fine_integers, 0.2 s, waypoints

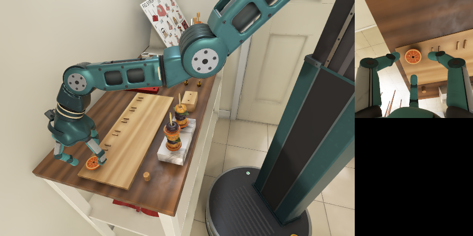R 630 -124 902, 0 0 -100, -99 -16 0, 70, tips 0 -43 152, 38 22 153, -37 22 153. Base. Camera 478 296 1356, -20 -70 -69, -94 34 -7
63025,-12440,90237,23895,-20336,39,7039,0,-4336,15237,3802,2195,15268,-3744,2162,15291,0,0,0

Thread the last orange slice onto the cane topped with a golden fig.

63270,-12454,87168,23901,-20347,55,5605,0,-3606,15239,3198,1835,15268,-3123,1791,15290,-21,0,1
